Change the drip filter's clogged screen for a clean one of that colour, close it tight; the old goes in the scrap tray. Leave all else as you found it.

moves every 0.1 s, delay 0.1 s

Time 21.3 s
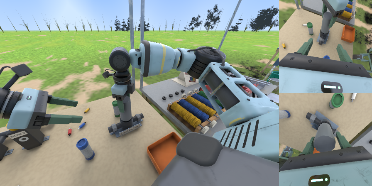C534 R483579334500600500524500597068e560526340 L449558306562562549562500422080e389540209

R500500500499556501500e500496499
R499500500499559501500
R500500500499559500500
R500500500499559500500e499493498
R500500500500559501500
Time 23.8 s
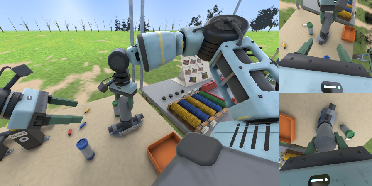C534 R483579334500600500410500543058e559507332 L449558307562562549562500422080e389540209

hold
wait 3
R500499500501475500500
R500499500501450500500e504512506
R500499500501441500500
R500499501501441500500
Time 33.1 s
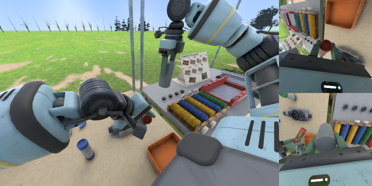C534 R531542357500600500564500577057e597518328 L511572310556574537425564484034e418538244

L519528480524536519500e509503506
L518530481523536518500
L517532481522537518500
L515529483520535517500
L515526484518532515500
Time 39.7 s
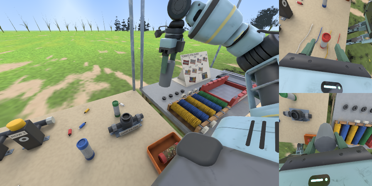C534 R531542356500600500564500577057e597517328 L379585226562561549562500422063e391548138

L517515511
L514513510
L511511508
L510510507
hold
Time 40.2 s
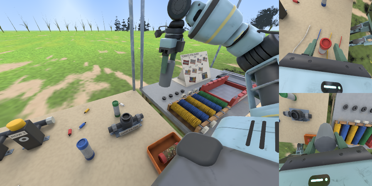C534 R531542356500600500564500577057e597517328 L387592231562561549562500421056e391549138

L501501501
hold
L500500500500500500460
L500500500500500500460
L500500500500500500460
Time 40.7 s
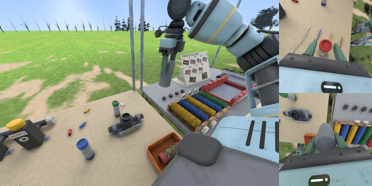C534 R531542356500600500564500577057e597517328 L388593232562561549562500421040e391550139

L500500500500500500460
hold
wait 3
L500488500
L500474500
L500460500
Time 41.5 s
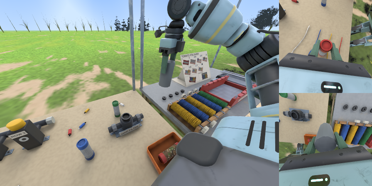C534 R531542356500600500564500577057e597517328 L388591232562561549562500421034e391549139

L501450500
L506445505
Re500500500 L512446513e496487511
L524458524e493487517
L534474534e492490522
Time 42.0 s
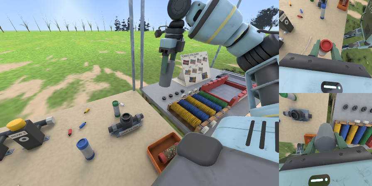C534 R531542356500600500564500577057e597517328 L390565235562562549562500422034e390544141

L540487541e491493526
L542496543501500500500e491494530
L542500542e492494532
L542500542e493493536
L542500543e494493541
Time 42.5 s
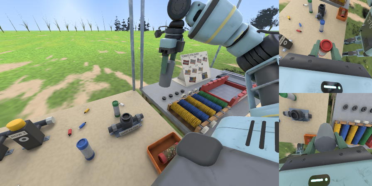C534 R531542356500600500564500577057e597517328 L411557257562562548562500421034e385540156

L542500543e497490544
L542501543
L542501543
L541499543
L541500542e510487549
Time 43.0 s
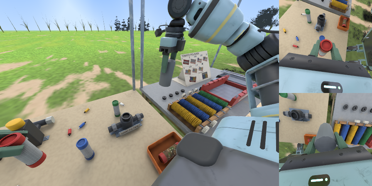C534 R531541356500600500564500577057e597517328 L434556281562562548561500421034e383534181

L542501543
L542501544
L542501544
L542500544
L541500543e530491547
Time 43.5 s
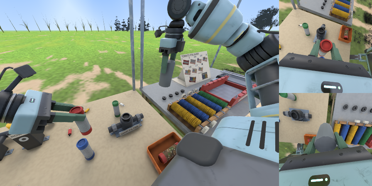C534 R531542356500600500564500577057e597517328 L459557308562562548561500421034e394528215

L541500543e534493546
L542501544e538497545
L540504542e539502541
L531514533e532507532
L520523523
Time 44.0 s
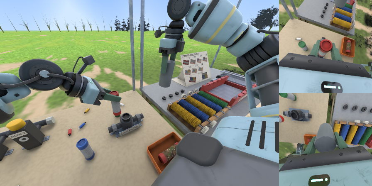C534 R531542356500600500564500577057e597517328 L479558329562562548561500421034e410527235

L508526512
L502524504
L500513500
hold
L499500500
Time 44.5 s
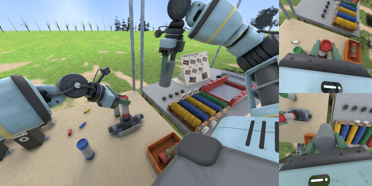C534 R531542356500600500564500577057e597517328 L485569336562561549562500421034e415533241

hold
hold
hold
L500503500
L500507500
L500508500
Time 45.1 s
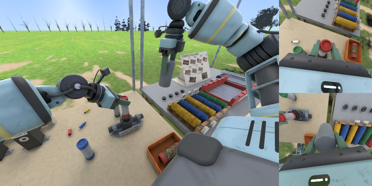C534 R531542356500600500564500577057e597517328 L485571336562562549562500421034e415534241

L500506500
L500506500
L500506500
L500506499
L500506499
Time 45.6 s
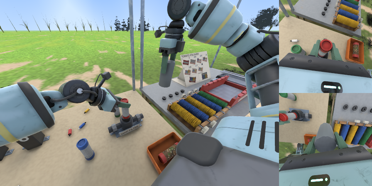C534 R531542356500600500564500577057e597517328 L485574336562562549562500421034e414536241

L500506500
L500505501
L500503500
hold
hold
L500503500500500500526
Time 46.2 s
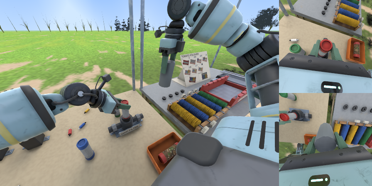C534 R531542356500600500564500577057e597517328 L485576336562561549562500421034e414537241

R500500500
hold
hold
L499499500
L495494496
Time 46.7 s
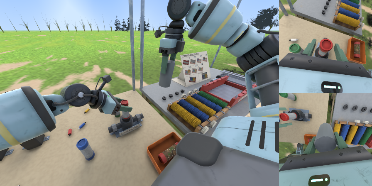C534 R531542356500600500564500577057e597517328 L485576336562561549562500421060e414537241

R498500499 L489489492
R490500495500498500500 L484485489
R480501491500495500500 L481483486
R468502487500491500500 L473481480
R459503483501489500500 L466480475
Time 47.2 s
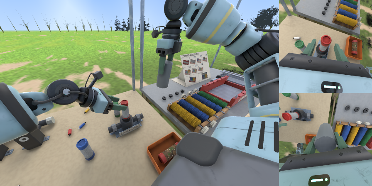C534 R526542354500600500561500579057e595516328 L478570331562561549562500422060e408534236

R453503479501488500500 L459482470
R450503478500487500500e463487507 L457488468e472497463
R450503479500486500500 L459491470e476498464
R450504479500486500500 L463493473
R454503480500488500500 L472495479
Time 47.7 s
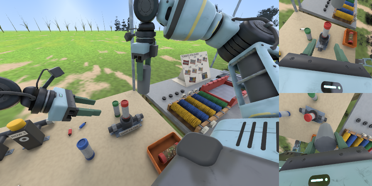C534 R498545341500600500538500593057e572506331 L455561313562561549562500422060e392532213

R459503483500489500500 L481497486
R473509489500490500500 L491499493
R486513494500491501500
R495509498
R499502500500498500500
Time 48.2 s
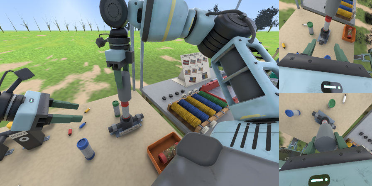C534 R483549334500600500519500598057e560505331 L449560307562561549562500421060e390533208

hold
hold
R500507500
R501516500
R500524501500498500500
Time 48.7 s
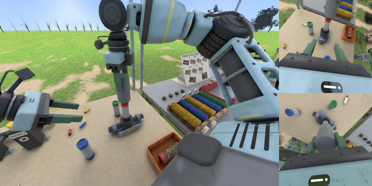C534 R482552334500600500518500598057e560506332 L449560307562561549562500421060e390533208

R500529501500496500500
R500532500500495500500
R499532500500495500500
R499528501500496500500
R500525500500497500500e501513506
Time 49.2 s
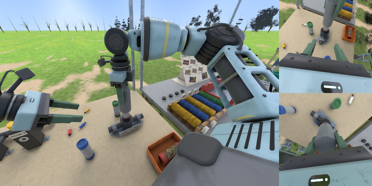C534 R482568334500600500511500599057e560513335 L449560307562561549562500421060e390533208

R500519500
R500514500
R500507500
R500502500
hold
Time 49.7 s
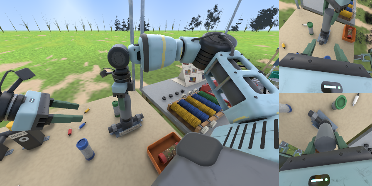C534 R483576334500600500509500600057e560516337 L449560307562561549562500421060e390533208

hold
R500501499
R500503498
R500505499
R500505500
R500505500
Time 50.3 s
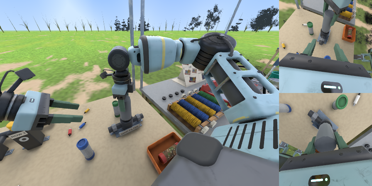C534 R483578333500600500509500600057e560516337 L449560307562561549562500421060e390533208

R500504500500504500500
R500503499500524500500
R500503499500547500500
R500503499500557500500
R500503498500558501500e500494497
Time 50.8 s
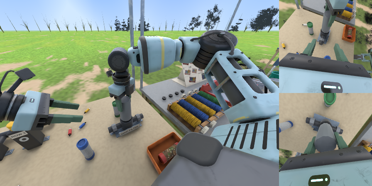C534 R482579334500600500562499578058e560514336 L449560307562561549562500421060e389533208

R500503498499560501500
R500503498499560501500
R500503498499560501500
R500503498499559501500
R500503498499559501500
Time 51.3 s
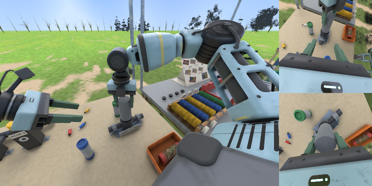C534 R483579334501600501599499488057e559509334 L449560307562561549562500421060e390533208

R500503498499559502500e500492496
R500503498500559502500
R499503498500560502500
R499503497500559502500
R499503497500559501500
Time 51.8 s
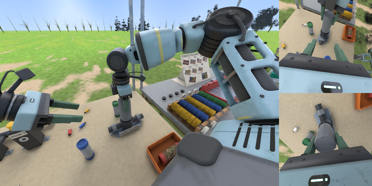C534 R482579334501600500522499402058e557502329 L449560307562561549562500421060e389533208

R500503497500558501500
R500503497500557501500e500495496
R500503497500557501500e501500500
R500503497500556501500e501501501 L500499500
R499503497500557501500e501500500
